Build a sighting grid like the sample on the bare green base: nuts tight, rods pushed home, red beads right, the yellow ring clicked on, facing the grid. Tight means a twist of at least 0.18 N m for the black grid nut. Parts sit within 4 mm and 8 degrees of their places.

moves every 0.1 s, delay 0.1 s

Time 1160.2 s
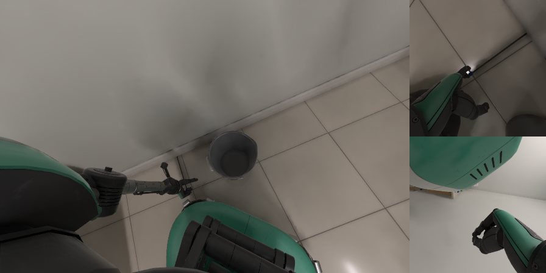C566 R522454285447550568417487446000t514538623i518549625m506544568r490541560l479540555e582511262 L441725273568569524562428532096t524475625i526357597m504363617r490467567l474469562e422591257 E526543

L495498502500498500500
L495498503499498500500
L495499503
L495499502500498500500
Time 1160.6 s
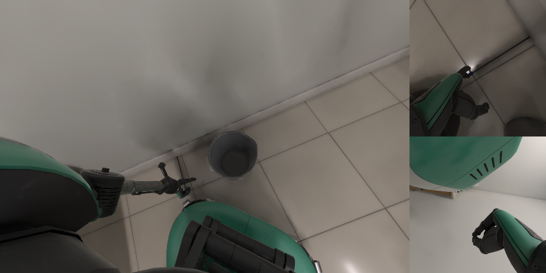C566 R522454285447550568417487446000t514538623i518549625m506544568r490541560l479540555e582511262 L439725273568569526560428536096t524475625i526357597m504363617r490467567l474469562e421590256 E526543

L495499502500498500500
hold
hold
hold
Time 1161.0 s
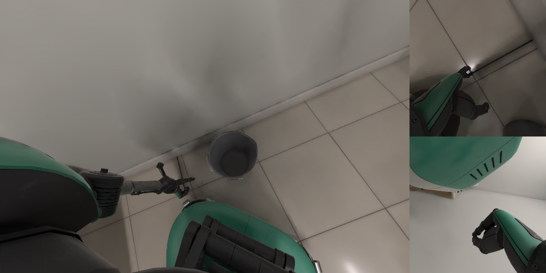C566 R522454285447550568417487446000t514538623i518549625m506544568r490541560l479540555e582511262 L437725273567569527558428538096t524475625i526357597m504363617r490467567l474469562e421590256 E526543

Lm501512507
Lm501513507
hold
hold
Lm503502501
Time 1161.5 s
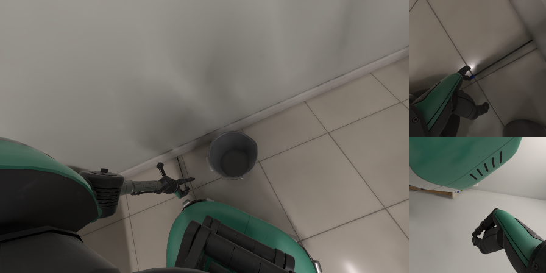C566 R522454285447550568417487446000t514538623i518549625m506544568r490541560l479540555e582511262 L437725273567569527558428538094t524475625i526357597m502374623r490467567l474469562e421590256 E526543

hold
hold
hold
hold
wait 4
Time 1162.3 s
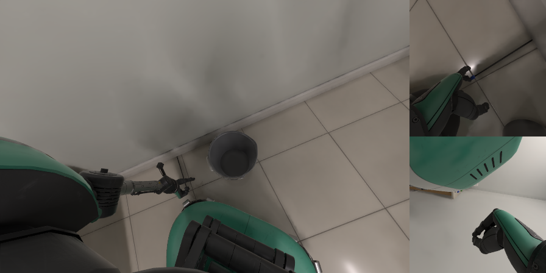C566 R522454285447550568417487446000t514538623i518549625m506544568r490541560l479540555e582511262 L437725273567569527559428538094t524475625i526357597m502375624r490467567l474469562e421590256 E526543

hold
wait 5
Lm502509503
hold
hold
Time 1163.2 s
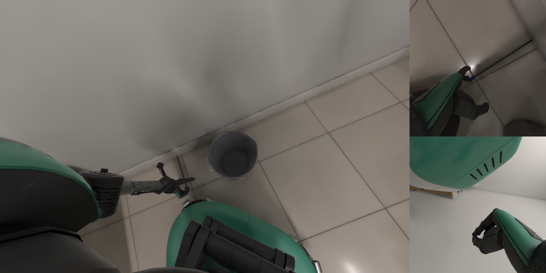C566 R522454285447550568417487446000t514538623i518549625m506544568r490541560l479540555e582511262 L437725273567569527559428538091t524475625i526357597m502380625r490467567l474469562e421590256 E526543

hold
hold
hold
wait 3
Lm502507501
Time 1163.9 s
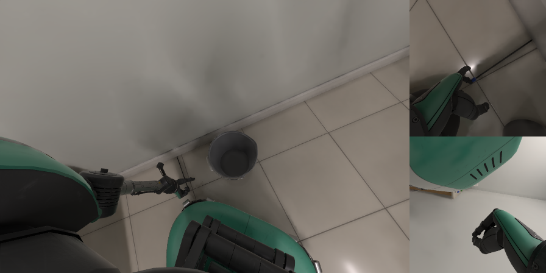C566 R522454285447550568417487446000t514538623i518549625m506544568r490541560l479540555e582511262 L438725273567569527559428538089t524475625i526357597m502384626r490467567l474469562e421590256 E526543

Lm502508501
hold
hold
hold
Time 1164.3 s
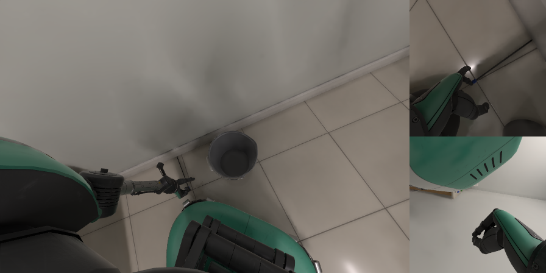C566 R522454285447550568417487446000t514538623i518549625m506544568r490541560l479540555e582511262 L438725273567569527559428538086t524475625i526357597m502391627r490467567l474469562e421590256 E526543

Ri500502500
hold
hold
hold
Lm502509500
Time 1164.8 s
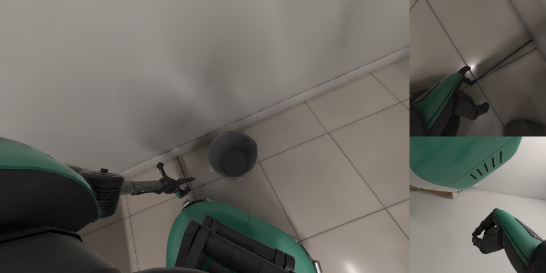C566 R522454285447550568417487446000t514538623i519549625m506544568r490541560l479540555e582511262 L438725273567569527559428538086t524475625i526357597m502392627r490467567l474469562e421590256 E526543

hold
hold
Lm502502500
hold
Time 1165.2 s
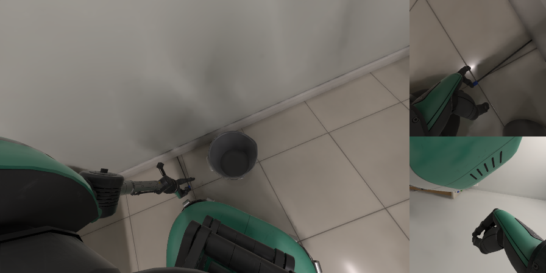C566 R522454285447550568417487446000t514538623i519549625m506544568r490541560l479540555e582511262 L438725273567569527559428538081t524475625i526357597m502400627r490467567l474469562e421590256 E526543

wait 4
Lm503506499
hold
hold
hold
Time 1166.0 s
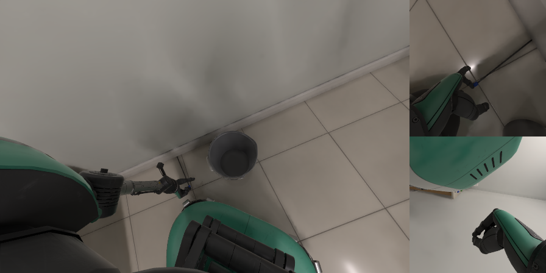C566 R522454285447550568417487446000t514538623i519549625m506544568r490541560l479540555e582511262 L438725273567569527559428538079t524475625i526357597m503405626r490467567l474469562e421590256 E526543

hold
hold
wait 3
L498499502500500501500
Ri499502500 L496499501499500502500
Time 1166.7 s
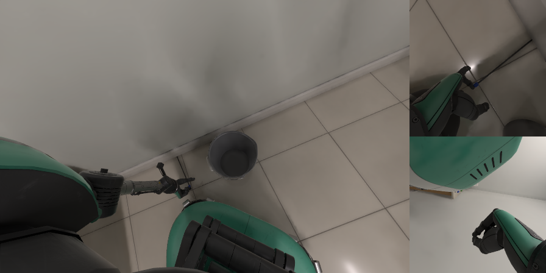C566 R522454285447550568417487446000t514538623i519549625m506544568r490541560l479540555e582511262 L438725273567569527559428538078t524475625i526357597m503407626r490467567l474469562e421590256 E526543

L494499501498500502500
L494499500498500502500
L494499501498500502500
Ri500502500 L494499501498500503500
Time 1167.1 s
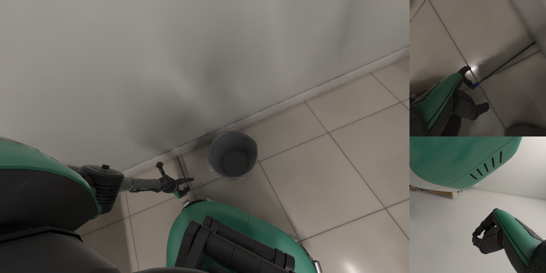C566 R522454285447550568417487446000t514538623i518549625m506544568r490541560l479540555e582511262 L436725272565572525560431541078t524475625i526357597m503407626r490467567l474469562e420590258 E526543

Ri500502500 L494499501498500503500
Ri500502500 L495499501498500502500
Ri500502500 L496499501
Ri500502500
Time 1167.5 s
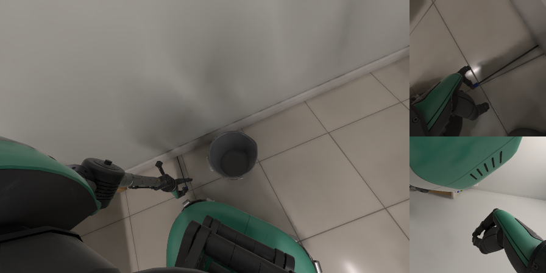C566 R522454285447550568417487446000t514538623i518549625m506544568r490541560l479540555e582511262 L434724272563574522562434543078t524475625i526357597m503407626r490467567l474469562e421589261 E526543

Ri500502500 L499500501501500501500
Ri500502500 L499500502
Ri500502500
Ri500502500
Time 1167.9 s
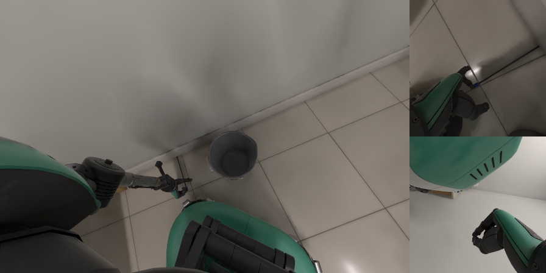C566 R522454285447550568417487446000t514538623i518549625m506544568r490541560l479540555e582511262 L434725272563575522562435544078t524475625i526357597m503407626r490467567l474469562e421589262 E526543

Ri500502500 L497499501500500501500
Ri500502500 L495499501499500502500
Ri500502500 L494499501498500502500
Ri500502500 L494499501498500502500
Ri500502500 L494499501498500502500
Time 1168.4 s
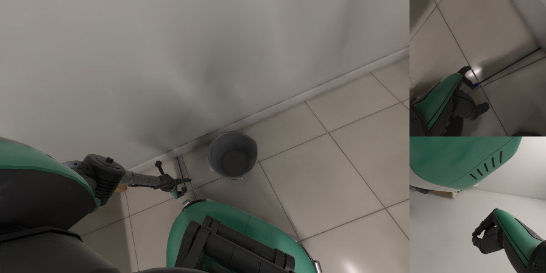C566 R522454285447550568417487446000t514538623i518549625m506544568r490541560l479540555e582511262 L432724271561576521563437545078t524475625i526357597m504406626r490467567l474469562e421588263 E526543

Ri500502500 L495500501498500503500
Ri500502500 L494500501498500503500
Ri500502500 L494499502499500502500
hold
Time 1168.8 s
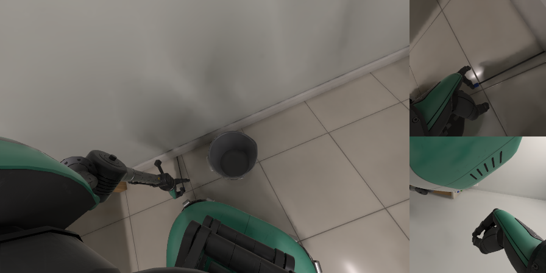C566 R522454285447550568417487446000t514538623i518549625m506544568r490541560l479540555e582511262 L430724271559579518565441548078t524475625i526357597m504406626r490467567l474469562e422588265 E526543

L498500502500500501500
L499500502
hold
hold
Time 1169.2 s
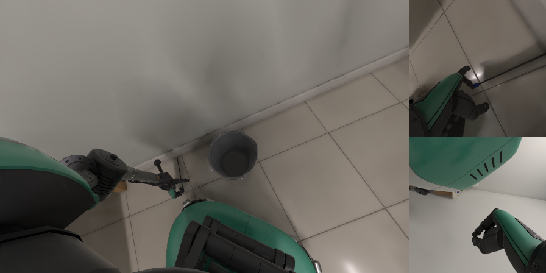C566 R522454285447550568417487446000t514538623i518549625m506544568r490541560l479540555e582511262 L429724271558580517565442549078t524475625i526357597m503406626r490467567l474469562e422588266 E526543

Li499506507m501509498
Li498505506m501517498
Li498505506
Li499506507
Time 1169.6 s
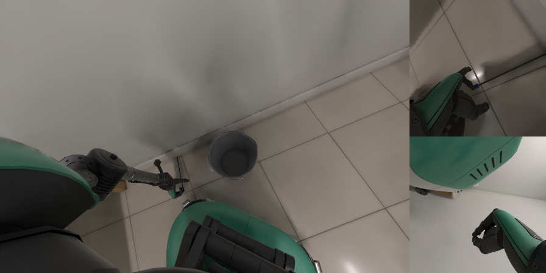C566 R522454285447550568417487446000t514538623i518549625m506544568r490541560l479540555e582511262 L429724271558580517565442549073t524475625i526360601m503413625r490467567l474469562e422588266 E526543

Li499507507
Li499509508
Li499508506
hold
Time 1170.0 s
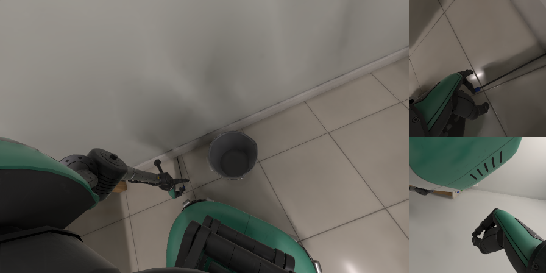C566 R522454285447550568417487446000t514538623i518549625m506544568r490541560l479540555e582511262 L429724271558580517565442549065t524475625i524368609m503422624r490467567l474469562e422588266 E526543

hold
L499499503499501500500
L499499504497502499500
L499499504496503499500
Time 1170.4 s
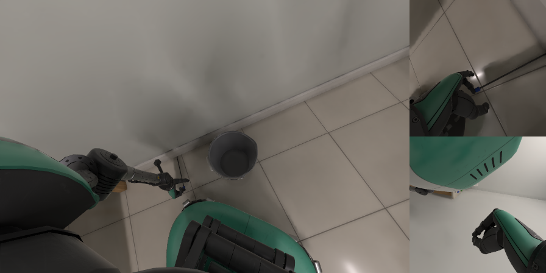C566 R522454285447550568417487446000t514538623i518549625m506544568r490541560l479540555e582511262 L429724271558580516566442549062t524475625i524373613m504423624r490467567l474469562e422587266 E526543

L499499504495503499500
L499499504495503500500
L499499504496502500500
L499499504496502500500
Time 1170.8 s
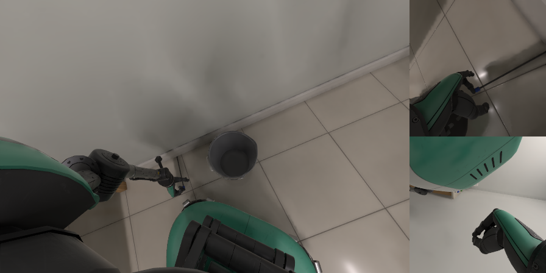C566 R522454285447550568417487446000t514538623i518549625m506544568r490541560l479540555e582511262 L429724271559580508566445551062t524475625i524373613m504423624r490467567l474469562e424588266 E526543

L499499503496502499500
L499499503497502499500
hold
hold
